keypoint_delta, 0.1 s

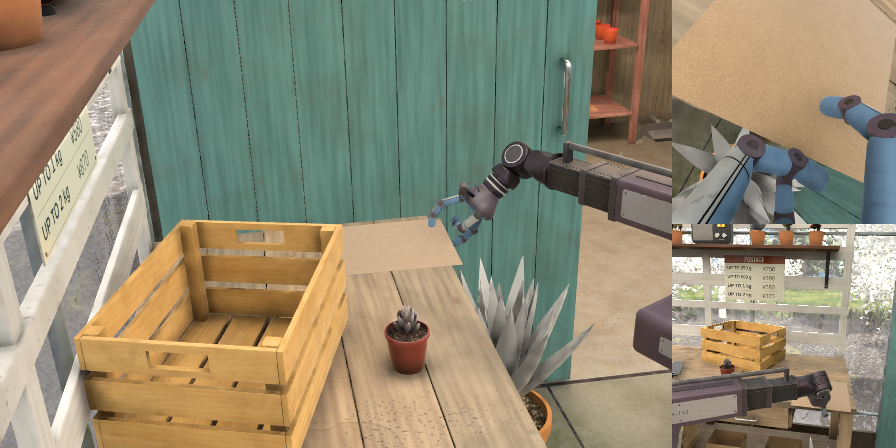R 215 828 1725, -70 71 -7, -10 0 99, 64, tips 0 28 102, 39 23 146, -39 23 147. Camera 844, -2 41 91, 100 6 0

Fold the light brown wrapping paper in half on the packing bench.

R501504501498499504499499495t500500499i500500500m500500500
